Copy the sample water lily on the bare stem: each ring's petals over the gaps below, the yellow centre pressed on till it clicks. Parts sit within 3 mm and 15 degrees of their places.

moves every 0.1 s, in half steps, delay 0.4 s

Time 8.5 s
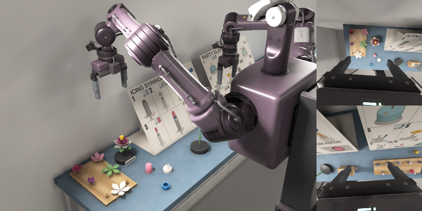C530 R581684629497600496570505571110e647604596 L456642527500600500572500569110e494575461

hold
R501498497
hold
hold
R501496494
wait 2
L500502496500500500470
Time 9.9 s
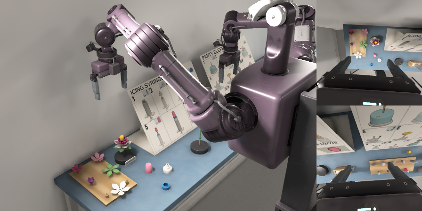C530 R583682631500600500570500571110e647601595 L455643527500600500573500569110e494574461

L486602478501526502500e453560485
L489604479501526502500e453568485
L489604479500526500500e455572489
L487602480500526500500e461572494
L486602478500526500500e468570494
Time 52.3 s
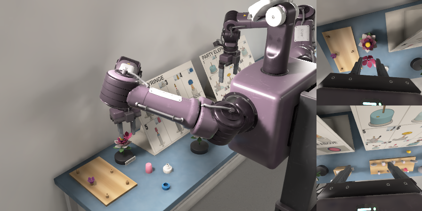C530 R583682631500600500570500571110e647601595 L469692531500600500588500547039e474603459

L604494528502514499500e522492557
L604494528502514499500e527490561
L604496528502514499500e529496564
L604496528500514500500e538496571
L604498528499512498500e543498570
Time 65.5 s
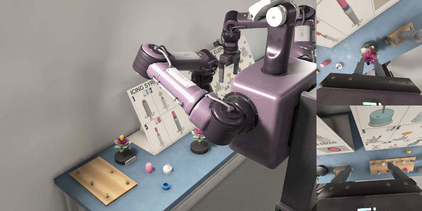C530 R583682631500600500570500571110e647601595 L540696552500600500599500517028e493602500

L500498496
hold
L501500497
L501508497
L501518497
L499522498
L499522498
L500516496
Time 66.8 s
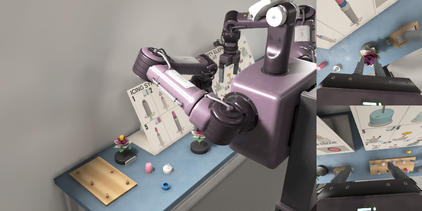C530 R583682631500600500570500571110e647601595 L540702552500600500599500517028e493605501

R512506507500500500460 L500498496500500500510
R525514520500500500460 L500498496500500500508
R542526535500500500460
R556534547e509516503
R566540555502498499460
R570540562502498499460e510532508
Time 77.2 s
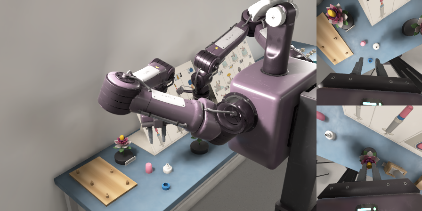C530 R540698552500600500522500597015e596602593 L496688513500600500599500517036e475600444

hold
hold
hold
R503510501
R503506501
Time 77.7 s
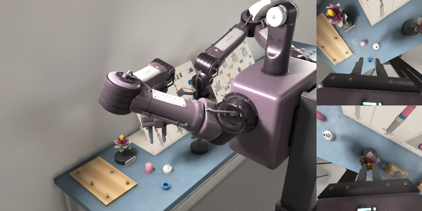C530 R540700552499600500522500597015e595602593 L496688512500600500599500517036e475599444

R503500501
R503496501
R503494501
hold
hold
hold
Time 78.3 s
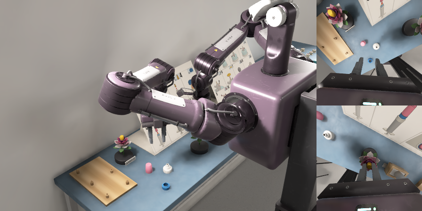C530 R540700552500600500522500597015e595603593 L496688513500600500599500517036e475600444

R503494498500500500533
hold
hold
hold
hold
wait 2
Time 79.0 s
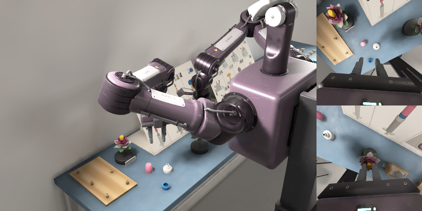C530 R541700552500600500522500597015e595602593 L496688513500600500599500517036e475599444

hold
R503492501
R503476501
R504452500
R506428498
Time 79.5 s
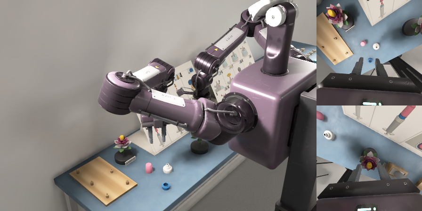C530 R540700552500600500522500597048e596602593 L496688513500600500599500517036e475599444

R509418496e528450484
R514418496e533436474
R514432496e529450479
R512454497e520470487
R509474499e513476487
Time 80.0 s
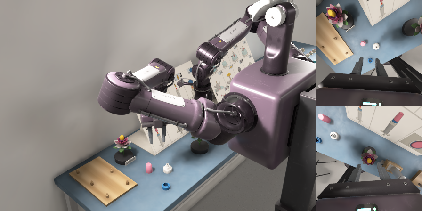C530 R541687552500600500522500597048e599598592 L496688513500600500599500517036e475599444

R504488500e507482486
Re502490492
hold
R504498500
hold
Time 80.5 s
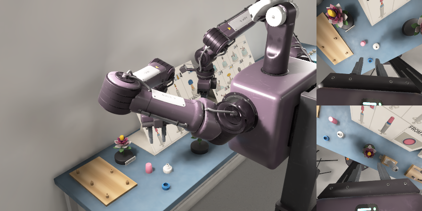C530 R543674551500600500522500597048e607585587 L496688513500600500599500517036e475599444

hold
hold
hold
hold
hold
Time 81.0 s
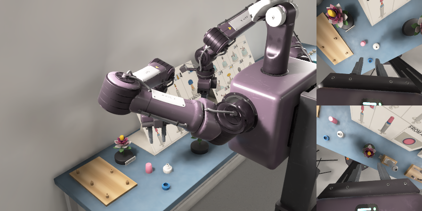C530 R544673551500600500522500597048e607584586 L496688513500600500599500517036e475599444

hold
hold
hold
hold
hold
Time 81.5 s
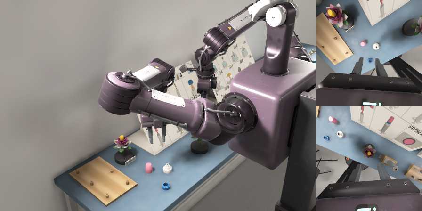C530 R544673551500600500522500597048e607584586 L496688513500600500599500517036e475600444

hold
hold
hold
hold
hold
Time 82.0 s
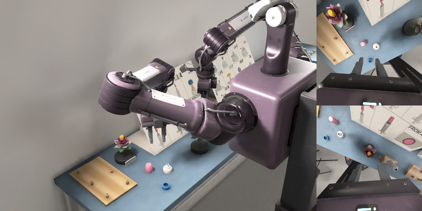C530 R544673551500600500522500597048e607584586 L496688513500600500599500517036e475600444

done
